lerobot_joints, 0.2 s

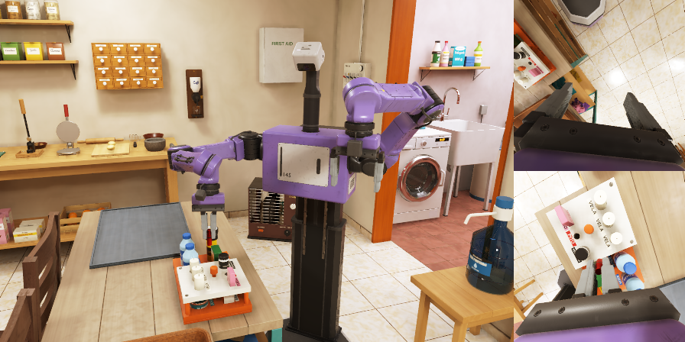R joints 85 42 103 98 47 109 -9, 551 -141 1019, 18 10 -98, 50 -87 0, 14. L joints 153 33 38 79 -4 -115 62, 520 273 1231, 0 0 -100, 0 100 0, 94. Torso joints 767. Base. Camera 1445 456 1534, -86 -42 -29, -44 90 0
{"right_j1.pos": 84.8, "right_j2.pos": 41.8, "right_j3.pos": 103.0, "right_j4.pos": 98.4, "right_j5.pos": 47.3, "right_j6.pos": 108.8, "right_j7.pos": -9.2, "right_grip.pos": 15, "left_j1.pos": 152.5, "left_j2.pos": 33.1, "left_j3.pos": 37.6, "left_j4.pos": 79.5, "left_j5.pos": -3.7, "left_j6.pos": -115.1, "left_j7.pos": 61.9, "left_grip.pos": 100, "t1.pos": 766.6, "forward.pos": 0.0, "left.pos": 0.0, "turn_left.pos": 0.0}

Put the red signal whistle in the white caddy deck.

{"right_j1.pos": 84.4, "right_j2.pos": 30.9, "right_j3.pos": 101.1, "right_j4.pos": 89.0, "right_j5.pos": 47.1, "right_j6.pos": 105.1, "right_j7.pos": -11.7, "right_grip.pos": 12, "left_j1.pos": 152.5, "left_j2.pos": 33.0, "left_j3.pos": 37.6, "left_j4.pos": 79.4, "left_j5.pos": -3.6, "left_j6.pos": -115.1, "left_j7.pos": 62.0, "left_grip.pos": 100, "t1.pos": 766.5, "forward.pos": 0.2, "left.pos": 0.0, "turn_left.pos": 0.0}
